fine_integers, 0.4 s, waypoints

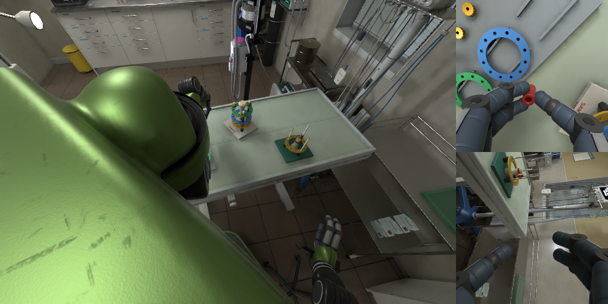R 408 -71 197, 90 40 -17, 16 7 99, 49, tips 0 -34 145, 12 33 146, -12 33 146. L 376 654 156, -7 -2 -100, 96 27 -7, 4, tips 0 10 145, 12 -11 147, -12 -10 146. Base. Head 52 57. Camera 75 57 812, 34 43 -84, 79 -62 0
40776,-7125,19750,10799,16621,14032,4930,0,-3357,14517,1152,3284,14641,-1151,3284,14641,37614,65378,15572,-18685,-24675,826,404,0,1045,14535,1151,-1114,14656,-1151,-1025,14645,0,0,0,9065,9873

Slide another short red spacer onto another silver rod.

40797,-7149,19738,10802,16624,14044,4931,0,-3383,14520,1152,3311,14642,-1151,3311,14642,47345,52210,18170,-20994,-22698,802,0,0,527,14349,1151,-738,14528,-1151,-634,14529,-1,-5,3,9056,9875
